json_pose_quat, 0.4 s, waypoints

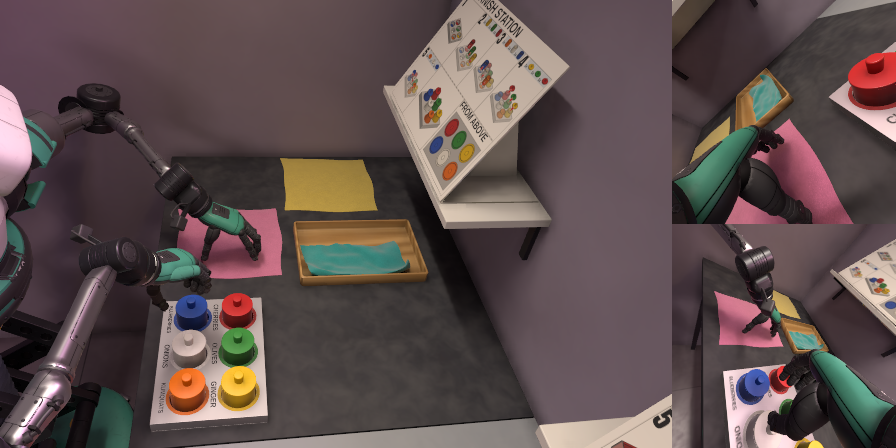R 410 -19 933, 6 6 -100, 66 75 9, 46, tips 15 16 124, 21 77 125, 4 78 125, -13 78 122, -28 80 110. L 494 213 812, 2 1 -100, -100 2 -2, 96, tips 19 9 124, 21 -104 125, 4 -105 125, -13 -106 122, -28 -104 102. Base. Camera 547 -730 1694, 15 76 -64, 99 -11 10
{"right": {"position": [0.410, -0.019, 0.933], "rotation": [0.016, 0.354, 0.934, 0.040], "gripper": 0.046, "thumb": [0.015, 0.016, 0.124], "index": [0.021, 0.077, 0.125], "middle": [0.004, 0.078, 0.125], "ring": [-0.013, 0.078, 0.122], "little": [-0.028, 0.080, 0.110]}, "left": {"position": [0.494, 0.213, 0.812], "rotation": [0.013, -0.698, 0.716, -0.003], "gripper": 0.096, "thumb": [0.019, 0.009, 0.124], "index": [0.021, -0.104, 0.125], "middle": [0.004, -0.105, 0.125], "ring": [-0.013, -0.106, 0.122], "little": [-0.028, -0.104, 0.102]}, "base": [0.000, 0.000, 0.000]}

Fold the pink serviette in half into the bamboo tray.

{"right": {"position": [0.404, 0.041, 0.921], "rotation": [0.007, 0.307, 0.951, 0.028], "gripper": 0.049, "thumb": [0.015, 0.014, 0.124], "index": [0.021, 0.079, 0.125], "middle": [0.004, 0.079, 0.125], "ring": [-0.013, 0.079, 0.122], "little": [-0.028, 0.082, 0.110]}, "left": {"position": [0.507, 0.227, 0.827], "rotation": [0.007, -0.620, 0.785, -0.002], "gripper": 0.093, "thumb": [0.015, 0.006, 0.125], "index": [0.021, -0.100, 0.126], "middle": [0.004, -0.102, 0.125], "ring": [-0.013, -0.102, 0.122], "little": [-0.028, -0.101, 0.104]}}
